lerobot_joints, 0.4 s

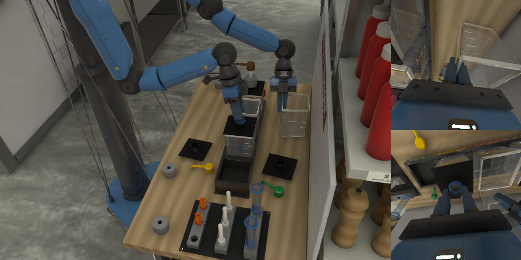R joints -11 4 105 -2 -100 11, 489 -143 205, 18 0 -98, 0 100 0, 30. L joints -12 40 32 20 -67 -80, 626 24 110, 4 -34 -94, 100 9 1, 7. Torso joints 826. Base. Camera 656 -1042 920, -26 71 -65, 96 26 -10
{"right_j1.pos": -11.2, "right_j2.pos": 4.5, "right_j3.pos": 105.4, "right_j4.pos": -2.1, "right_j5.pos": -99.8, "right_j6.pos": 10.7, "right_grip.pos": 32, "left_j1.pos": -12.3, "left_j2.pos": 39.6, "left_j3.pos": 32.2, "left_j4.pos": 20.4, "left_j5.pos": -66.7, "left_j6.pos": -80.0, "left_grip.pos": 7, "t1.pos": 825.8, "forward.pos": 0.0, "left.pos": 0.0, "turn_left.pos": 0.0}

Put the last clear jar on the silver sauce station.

{"right_j1.pos": -11.1, "right_j2.pos": 4.6, "right_j3.pos": 106.3, "right_j4.pos": -2.1, "right_j5.pos": -100.8, "right_j6.pos": 10.6, "right_grip.pos": 32, "left_j1.pos": -12.5, "left_j2.pos": 35.9, "left_j3.pos": 42.0, "left_j4.pos": 19.8, "left_j5.pos": -72.6, "left_j6.pos": -77.7, "left_grip.pos": 0, "t1.pos": 825.9, "forward.pos": 0.1, "left.pos": 0.0, "turn_left.pos": 0.0}
